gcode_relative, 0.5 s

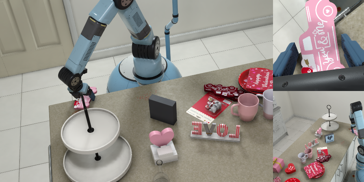R 389 -386 17, -35 19 -92, 48 88 0, 84. Camera 1947 -305 1321, -76 9 -65, 20 97 -10

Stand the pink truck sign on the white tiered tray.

G91 G1 X-2.3 Y-0.9 Z12.0 A0.8 B-1.6 C-1.1 S84.0
